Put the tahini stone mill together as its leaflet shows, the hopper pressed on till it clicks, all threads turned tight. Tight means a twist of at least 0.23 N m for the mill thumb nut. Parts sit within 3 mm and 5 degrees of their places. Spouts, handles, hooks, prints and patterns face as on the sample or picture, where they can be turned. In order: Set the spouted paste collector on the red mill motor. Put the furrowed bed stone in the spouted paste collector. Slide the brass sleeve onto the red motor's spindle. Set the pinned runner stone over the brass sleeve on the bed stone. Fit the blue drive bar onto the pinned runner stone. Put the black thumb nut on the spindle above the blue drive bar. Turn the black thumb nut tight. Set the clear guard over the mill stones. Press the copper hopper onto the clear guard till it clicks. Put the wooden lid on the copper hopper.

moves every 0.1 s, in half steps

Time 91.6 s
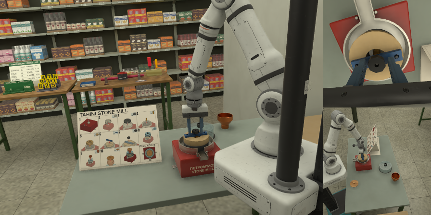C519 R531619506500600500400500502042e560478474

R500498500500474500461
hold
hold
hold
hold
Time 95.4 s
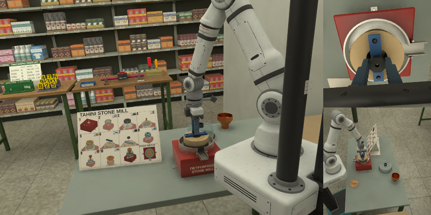C519 R531619506501600500514500401030e560478474

hold
hold
hold
hold
R500496500500500500500
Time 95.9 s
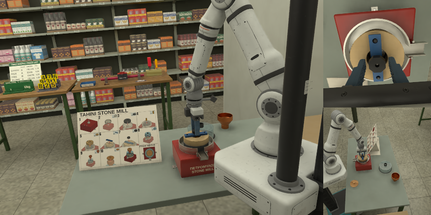C519 R531619506501600500516500401044e560478474

R500480500
R500458500500500500512
R504438510
R507432528
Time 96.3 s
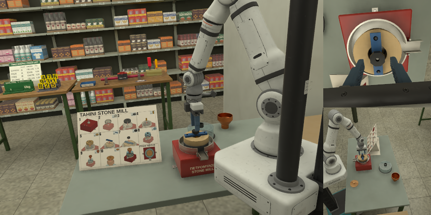C519 R531612507500600500516500401055e564474469

R515458562
R520494592
R522522608
R522532608
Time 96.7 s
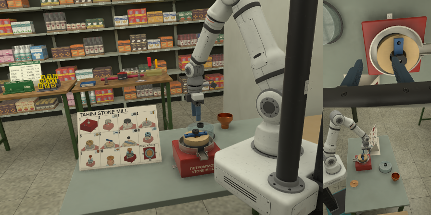C519 R535608524500600499516499401056e567476476

R524534606
R524536606
R522540606
R522540604
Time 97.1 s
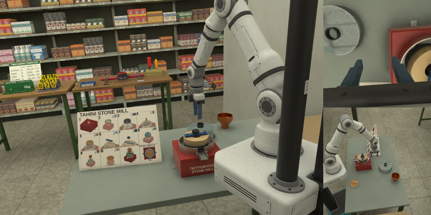C519 R539616546500600499516499401056e566486492

R522540604
R522542604
R520544598
R518542588
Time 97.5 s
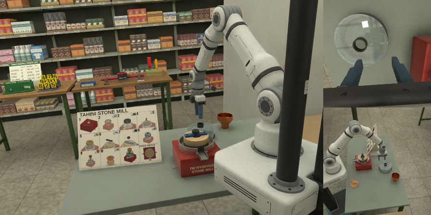C519 R544625567500600499516499401056e566498507

R513540562
R507538534
R502524512
hold
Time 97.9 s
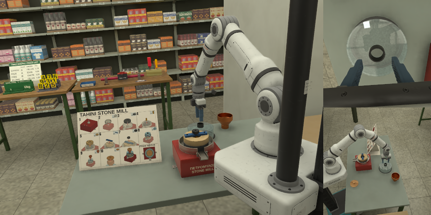C519 R545632576500600499516499401056e566507515

hold
hold
R500500500
R502506500
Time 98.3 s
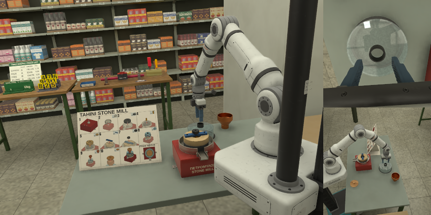C519 R545632576500600500516499401056e566507515

R506520500500502500500
R506532500
R504538500500502500500
R502536500
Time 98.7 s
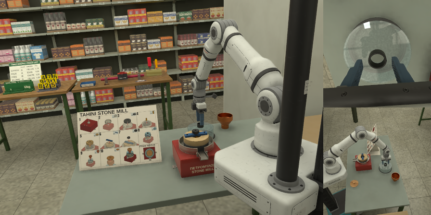C519 R546639576500600499515499401056e566510517

R500532498
R500522500
hold
R500502500
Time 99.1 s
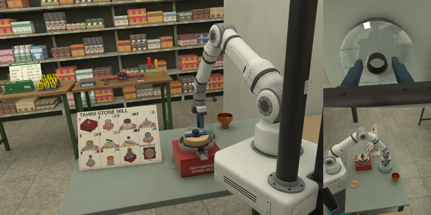C519 R546643576500600499514499401056e566513519

R500500500500500502460
R500500500500500502460
R500498500500500500460
R500498500500500500460
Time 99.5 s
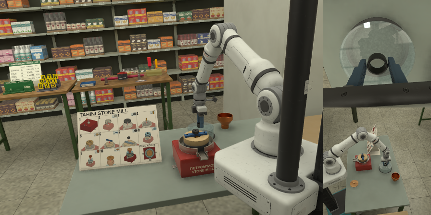C519 R546643576500600499514499401038e566513519

R500500498500500500460
R500500500500500500490
R500500500500500500490
R500500500500500500490
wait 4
R500482500
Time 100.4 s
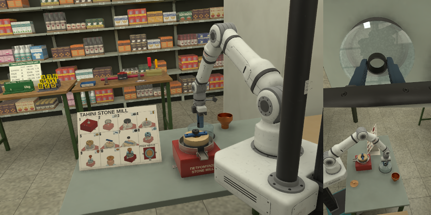C519 R546643576500600499514499401037e566513519

R500462500
R500434500
R500412498
R498396492
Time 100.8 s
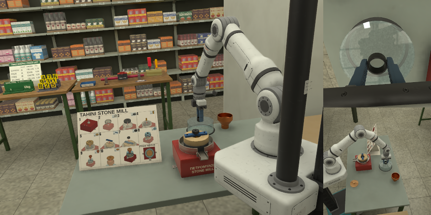C519 R546631577500600500514500401037e567506514

R496392484
R493396466
R489406448
R485420428
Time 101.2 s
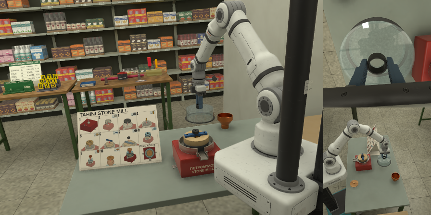C519 R545610570500600500514500401037e570492502

R482434414
R480446406
R478452400
R478460398
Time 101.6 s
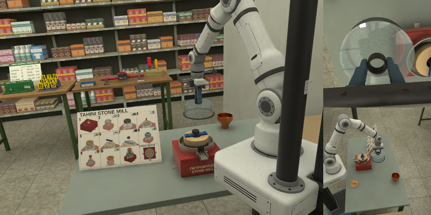C519 R541597551500600500514500401037e571480485

R476464396
R476468396
R476470396
R476472394
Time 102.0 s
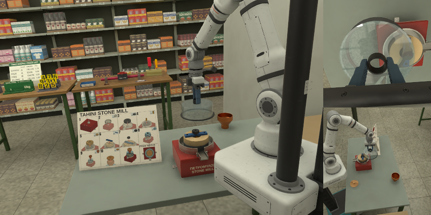C519 R537591532500600500514500401037e574472468

R476478394498500502500
R478498400
R482522414
R487548448
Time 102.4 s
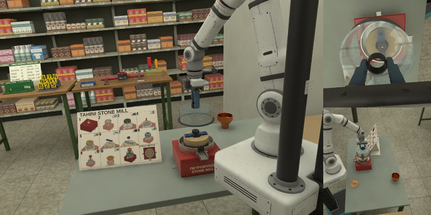C519 R532590508499600500514500401037e577468456

R492564482
R498568500
R500564500
R500554498
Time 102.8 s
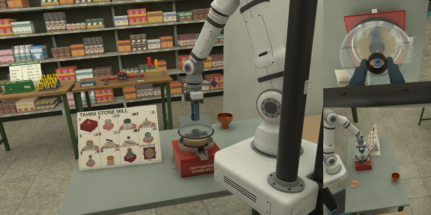C519 R532603506499600499514499401037e570471463

R500544500
R500526500
R500508500
hold
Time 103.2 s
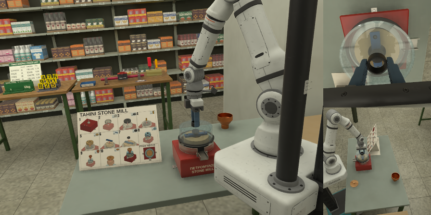C519 R531610506499600499514499401037e566473467

hold
hold
R500504500
R500508500
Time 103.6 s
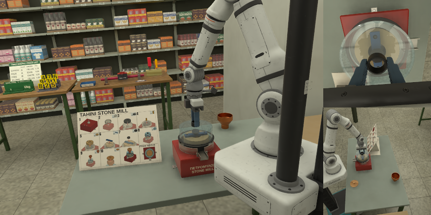C519 R531610506499600499514499401037e566473467

R500510500
R500510500
R500512500
R500512500
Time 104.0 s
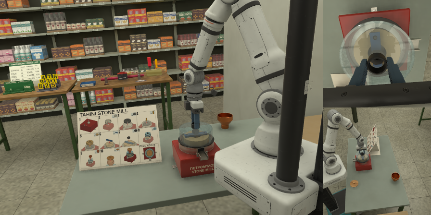C519 R531612506499600499514499401037e564474469

R500510500
hold
hold
R500502500
R500500500500500500516
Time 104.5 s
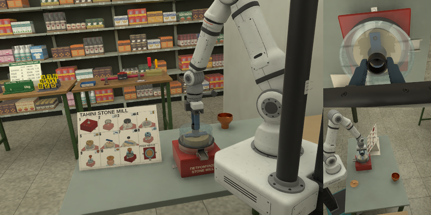C519 R531613506499600499514499401036e564475470

hold
hold
hold
R500496500
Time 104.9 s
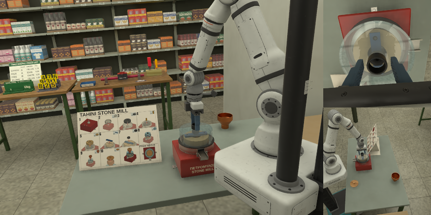C519 R531613506499600499514499401052e564475470

R500478500
R502456502500500500540
R506436506500500500540
R512432516500500500540
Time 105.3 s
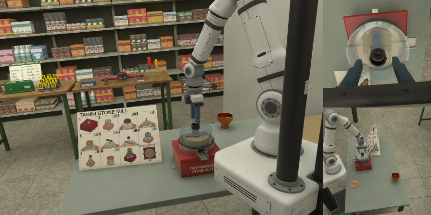C519 R532603507499600499514499401062e569472464

R529456547500500500540
R547486577500500500540
R554510593500500500534
R556520595
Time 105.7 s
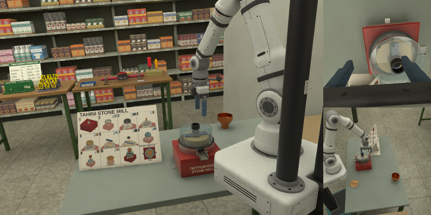C519 R540600520499600499514499401094e573472468

R556526593500500498500
R556528593
R554530593
R554530591
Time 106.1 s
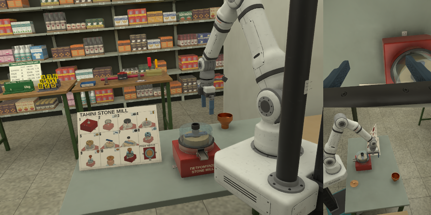C519 R551606540499600498514499401110e575477482

R556532591
R556532593
R554532593
R554532591
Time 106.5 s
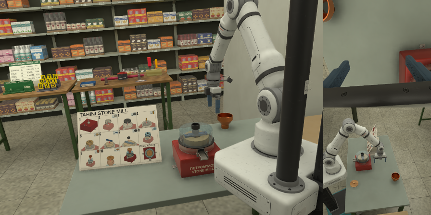C519 R564613562499600499514499401110e578486497

R554534589
R554534591
R554532591
R554532591502500498500
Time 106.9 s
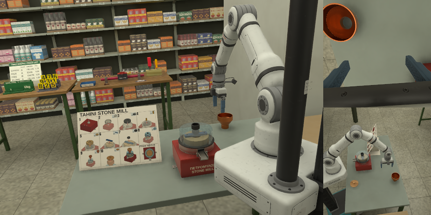C519 R575620581499600499514499401110e583498511

R554534589
R552536589
R548536583
R545536573
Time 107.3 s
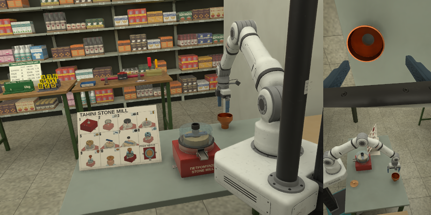C519 R585628599500600499514499401110e588512522

R531536551
R517532528
R504520510
R500506502
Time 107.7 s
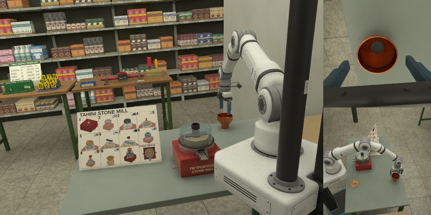C519 R589634604500600499514499401110e591522528

hold
hold
R500516500
R502534500
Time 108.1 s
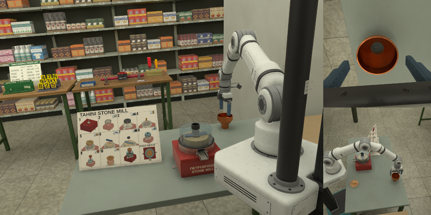C519 R589635604500600500514500401110e591522528

R502544500
R500544500
R500538498
R500530500
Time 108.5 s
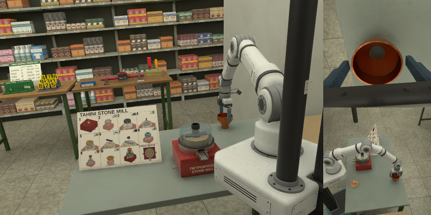C519 R589644604500600499514499401110e591528530

R500516500
hold
hold
R500498500500500500460
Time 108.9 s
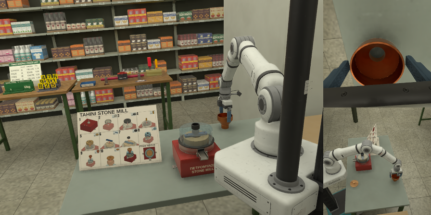C519 R589646604500600499514499401110e591529531

R500500500500500500460
R500500500500500500460
R500500500500500500460
R500498500500500500460
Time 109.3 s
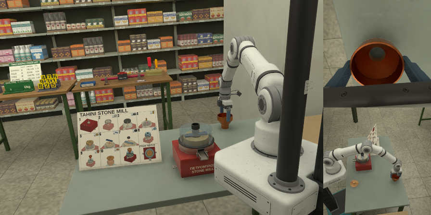C519 R589646604500600499514499401094e591529531

R500500500500500500490
R500500500500500500490
R500500500500500500490
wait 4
R500482500
R498464498
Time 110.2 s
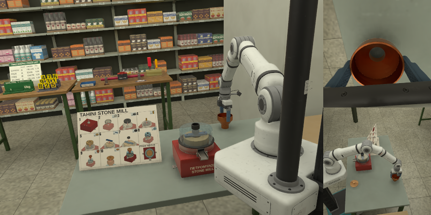C519 R589645604500600499514499401093e591529531

R494438490
R486424476
R473422453
R459432431
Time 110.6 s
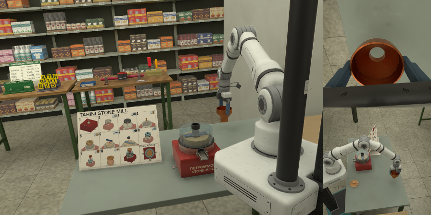C519 R586631599500600500514500401093e589516525

R452440421
R452444417
R452448417
R450450415
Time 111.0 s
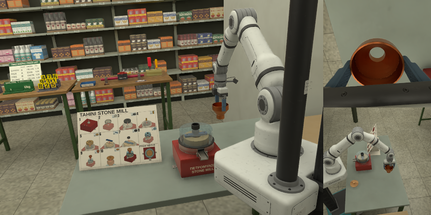C519 R576619582500600500514500401093e584499512

R450450415
R450450415
R450452415
R450454415
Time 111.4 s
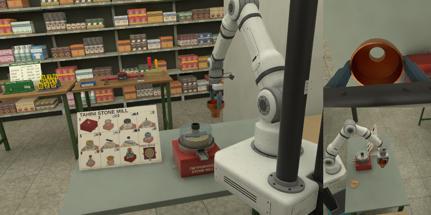C519 R566609565500600500514500401093e580486498

R448454415
R448452415
R450454413
R450454413
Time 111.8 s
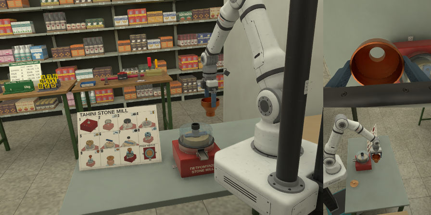C519 R555599546500600500514500401093e577477482

R448456413
R448456415
R448458415
R448458413
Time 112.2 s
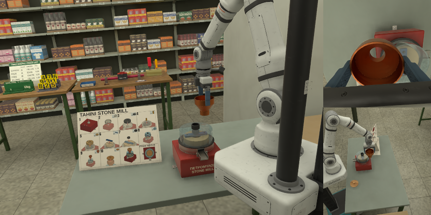C519 R544590528500600500514500401093e577470466

R446460411
R446468413500500502500
R453492423
R463516439
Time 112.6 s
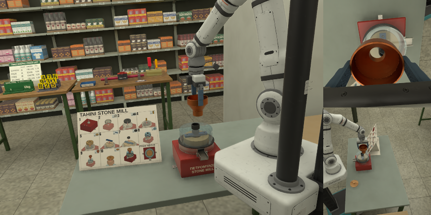C519 R534585510500600500514500401093e579467453

R477534468
R490538490
R498524500
R500508500
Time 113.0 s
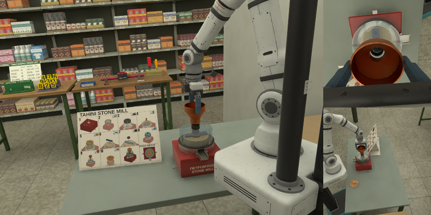C519 R531592506500600500514500401093e576468456

hold
hold
hold
R500502502
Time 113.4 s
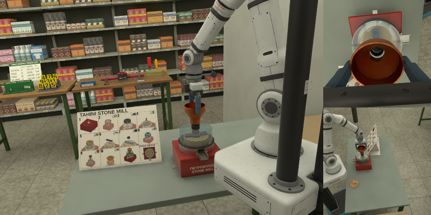C519 R531592506500600500514500401093e576468456

R500508500
R500512500
R498512500
R500510500
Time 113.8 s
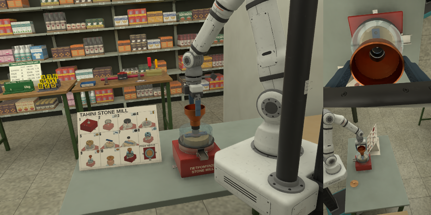C519 R531594506500600500514500401093e575468457

R500510500
R500512500
R500512500
R500510500
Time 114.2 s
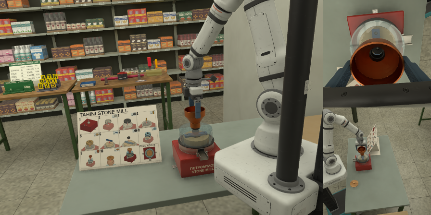C519 R531597506500600500514500401093e573469459

R500510500
R500510500
R500510500
R500510500
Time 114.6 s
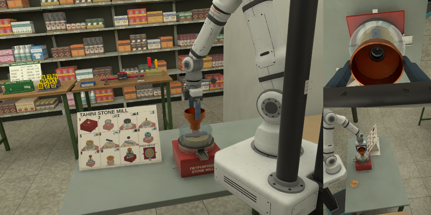C519 R531598506500600500514500401093e572470460

R500514500
R500520500
R500524500
R500528500
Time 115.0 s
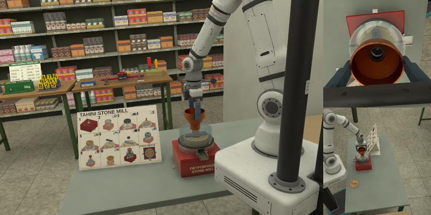C519 R531599506500600500514500401093e572470461

R500532500
R498500504
R500500502
hold
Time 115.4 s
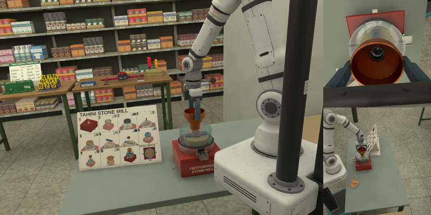C519 R531599506500600499514499401093e572470460

hold
hold
hold
R500502500500500500517
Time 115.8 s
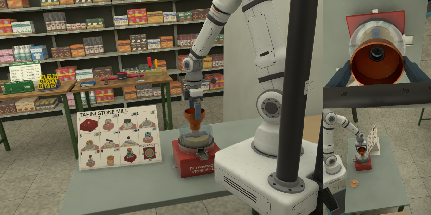C519 R531599506500600500514500401093e572470460

hold
hold
hold
R502498498
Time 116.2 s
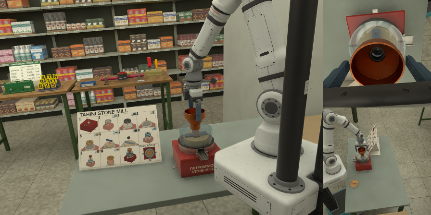C519 R531599506500600500514500401110e572470460

R502490498
R500476500
R500462500
R500454500
